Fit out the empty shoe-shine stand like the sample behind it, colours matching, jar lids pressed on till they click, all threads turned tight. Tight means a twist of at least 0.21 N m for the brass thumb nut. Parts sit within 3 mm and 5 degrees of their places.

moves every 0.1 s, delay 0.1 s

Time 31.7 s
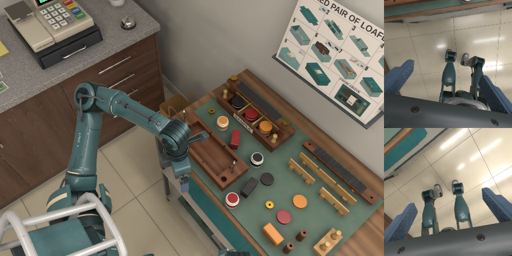C557 R528748287500600500530500405110e525705213 L494729361500600499532499405110e432687401

hold
B501500503
B503500510
B507501519
B510502529
B513503539
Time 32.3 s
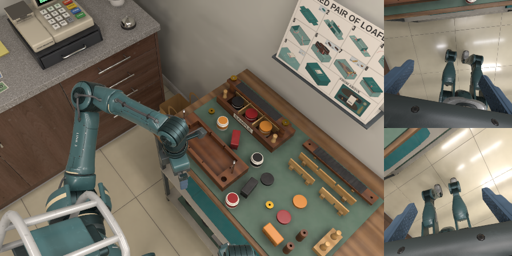C557 R530748292500600500534500406110e528705216 L492729364500600499536499407110e429687402

B516503548
B519503555
B521504562
B523505567
B525505572
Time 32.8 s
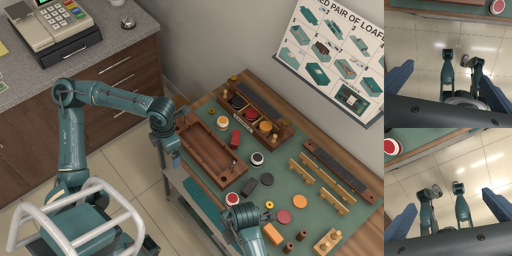C557 R534748322500600500555500416110e551705250 L481729384500600499556499417110e410687406

B526505576
B526505578
B527506579
B527506579
B526506577
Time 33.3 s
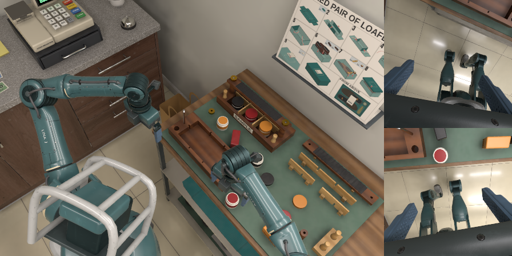C557 R530748361500600500577500436110e567705297 L460729404501600500578499438110e386687404

B525505575
B524505571
B522504566
B520504560
B518503553
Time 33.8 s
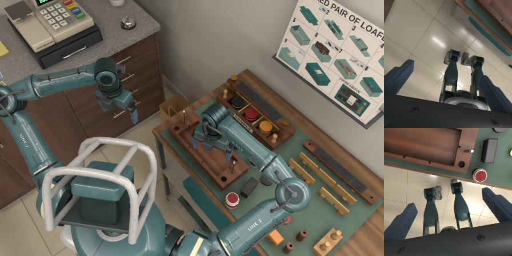C557 R516748393500600500591500459110e569705341 L438729417501600500592499460110e366687397

B516503545
B513502536
B509502527
B506501518
B502500508
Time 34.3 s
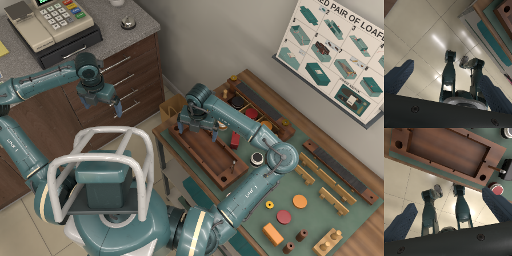C557 R506748407500600500596500471110e566705362 L426729420501600500596499473110e358687392

hold
hold
hold
hold
hold
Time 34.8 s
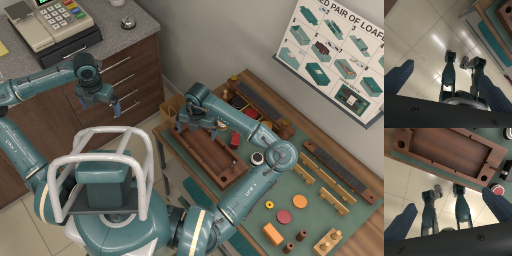C557 R506748407500600500596500471110e566705362 L426729420501600500596499473110e358687391

hold
R511504499500506500460
R523508498500512500460
R532510496500515500460
R535511496500517500460
R536512496500518500460
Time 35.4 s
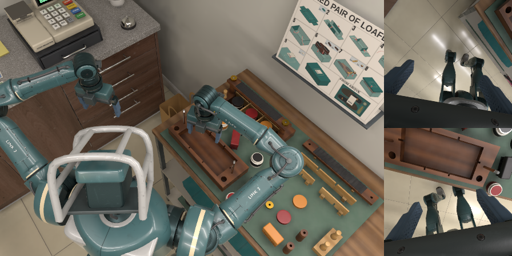C557 R515751406500600500590500457088e571708357 L426729420501600500596499473110e358687391

R537512496500519500460
R537512496500519500460e515507476
R536511496500518499462
R536511496500518499500
R536512496500518500500
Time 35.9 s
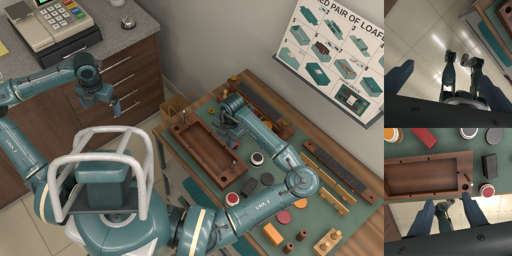C557 R535757404500600500570500429043e580713345 L426729420501600500596499473110e358687391

R537512496500518500500
R537512496500519500500
R536512496499519500500
R536511496500518499500
R536511496500518499500
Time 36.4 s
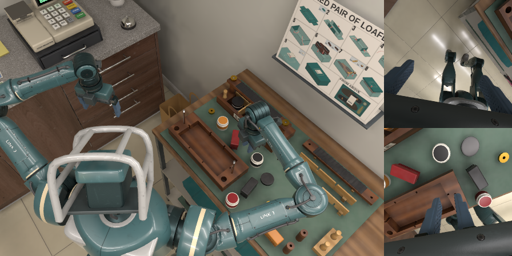C557 R557765402499600500537500407023e586720332 L426729420501600500596499473110e358687391

R536512496500518500500e504504484
R536512496500518500500
R536511496500518500500
R537512496500519500500
R537512496500518499500
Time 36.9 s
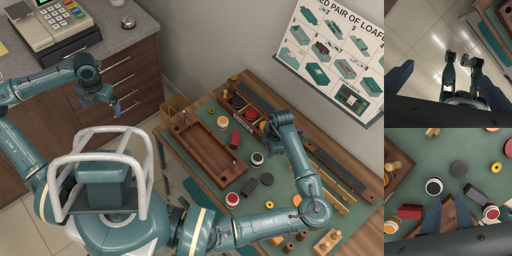C557 R577771400499600500503500400023e588723325 L426729420501600500596499473110e358687391

R536511496500518499500
R535511496500518500500
R536512496500518500500
R537512496500519499500
R536512496500519499500
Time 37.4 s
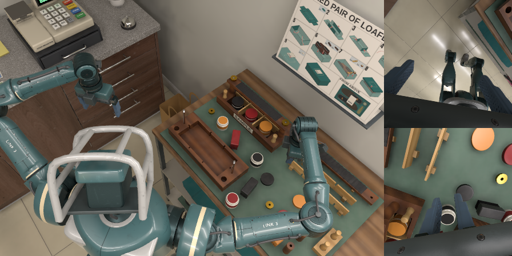C557 R595777398499600500472500404023e588726324 L426729420501600500596499473110e358687391

R536511496500518500500
R536511496500518500500
R536511496500518499500
R536512496500518499500e498501511
R535511496501518499500e498500513
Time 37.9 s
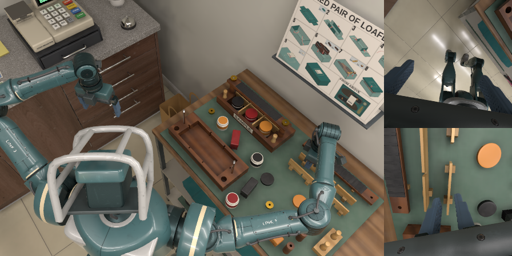C557 R618784396500600500437499422023e588728328 L426729420501600500596499473110e358687391

R530509497501515499500
R523507498500512500500
R513504499500507500500
hold
R500500500
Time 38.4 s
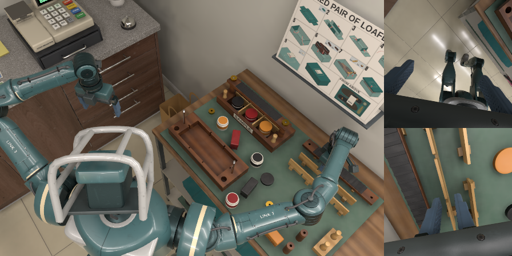C557 R630788395499600500422499438023e586729334 L426729420501600500596499473110e358687391

R500500500
R502501499
R508508494
R513515489
R513520489
